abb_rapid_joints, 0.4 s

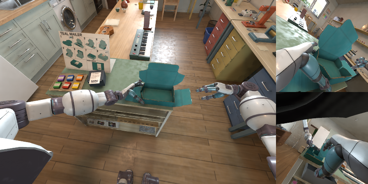R joints 36 43 -17 66 131 -95 -97, 604 -355 893, -1 74 -67, 0 67 74, 57, tips 22 4 153, 21 110 154, 8 55 93. L joints 51 50 -79 99 40 9 89, 591 27 837, -7 -94 -32, -100 8 0, 119, tips 22 16 151, 38 -178 119, 6 -150 152. Torso joints 537. Base. Head 8 55. Camera 140 10 1503, 57 8 -82, 14 -99 0
T_ROB_R: MoveAbsJ [36.0,43.3,-16.9,65.7,130.7,-94.8,-97.0], vmax, fine, tool0;
T_ROB_R: g_MoveTo 57.5;
T_ROB_R: Set_thumb [21.6,4.2,153.0];
T_ROB_R: Set_index [21.4,109.7,154.3];
T_ROB_R: Set_middle [8.3,54.5,93.3];
T_ROB_L: MoveAbsJ [51.3,50.0,-79.4,98.8,39.8,9.0,88.9], vmax, fine, tool0;
T_ROB_L: g_MoveTo 119.0;
T_ROB_L: Set_thumb [21.8,16.2,151.0];
T_ROB_L: Set_index [37.7,-177.6,119.0];
T_ROB_L: Set_middle [5.7,-150.3,152.4];
Set_torso [536.7];
Set_base [0.0,0.0,0.0];
Set_head [8.1,55.1];

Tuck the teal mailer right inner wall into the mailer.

T_ROB_R: MoveAbsJ [36.1,42.7,-17.1,64.4,130.0,-95.2,-98.1], vmax, fine, tool0;
T_ROB_R: g_MoveTo 33.1;
T_ROB_R: Set_thumb [21.6,22.0,153.1];
T_ROB_R: Set_index [22.4,91.5,154.4];
T_ROB_R: Set_middle [8.1,54.4,93.6];
T_ROB_L: g_MoveTo 118.5;
T_ROB_L: Set_thumb [21.6,12.7,152.2];
T_ROB_L: Set_index [37.8,-178.1,118.3];
T_ROB_L: Set_middle [6.2,-146.8,153.9];
Set_head [8.0,54.9];
